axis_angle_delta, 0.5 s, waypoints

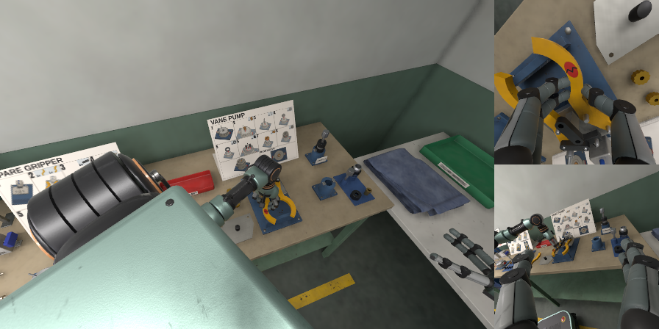R 600 -177 1147, 16 97 -16, 92 -21 -33, 126, tips 0 -75 146, 12 74 147, -12 74 147. L 452 300 936, 2 -4 -100, -46 89 -5, 13, tips 0 14 144, 12 -15 146, -12 -16 146. Base. Head 46 51. Camera 108 55 1701, 44 45 -77, 72 -70 0

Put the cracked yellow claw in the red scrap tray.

right position: 0.0 0.0 0.0
left position: 0.0 -0.1 2.7; gripper: 0.0; thumb: 0.0 -3.1 -1.9; index: 0.0 2.7 -1.4; middle: 0.0 2.7 -1.3
base: 0.0 0.0 -0.1
